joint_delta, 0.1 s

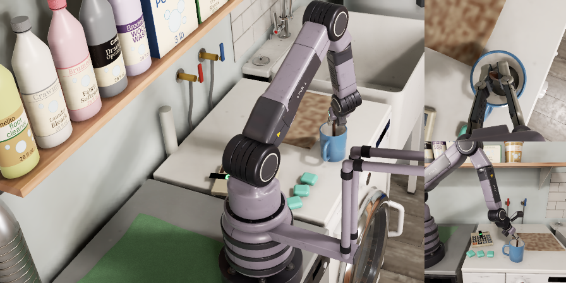R joints 11 52 114 -62 -31 -161, 500 -1 122, 53 37 -76, 57 -82 0, 7. Camera -950 -536 1182, 68 45 -58, 48 -87 -11

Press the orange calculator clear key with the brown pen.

R501515497516494480493
